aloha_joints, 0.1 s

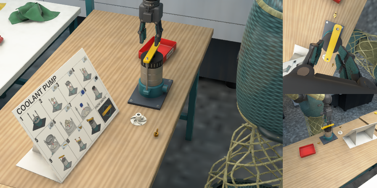R joints 138 29 48 127 -61 -58 -17, 551 -62 269, 1 -1 -100, -100 0 -1, 47. Torso joints 657. Camera 122 1357 1131, 25 -75 -61, -95 -31 0
[2.416, 0.501, 0.839, 2.209, -1.060, -1.018, -0.288, 0.42, 0.657]

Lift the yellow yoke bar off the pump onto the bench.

[2.415, 0.512, 0.845, 2.230, -1.070, -1.019, -0.269, 0.42, 0.657]
